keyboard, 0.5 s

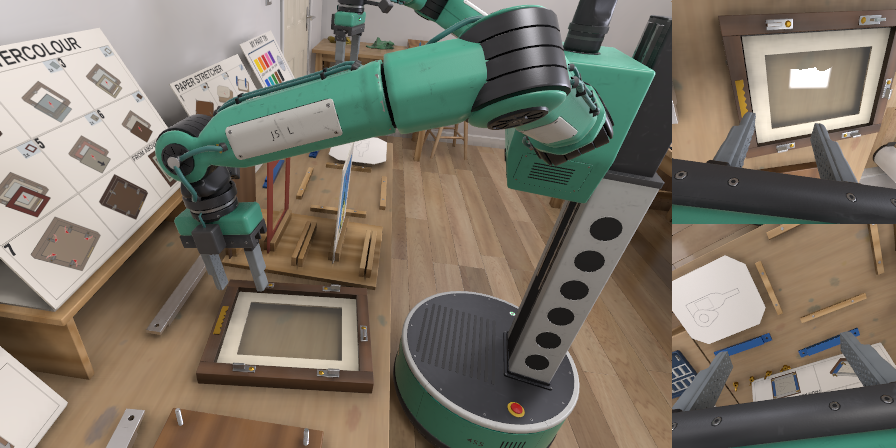R 44 206 1103, 0 100 0, -33 0 -94, 110. L -114 404 461, 24 97 -6, 94 -24 -24, 57. Base. Camera 1316, 4 54 84, 100 -7 0

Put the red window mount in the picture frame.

L> d7 r47 w21 i2 e38 j2 x11
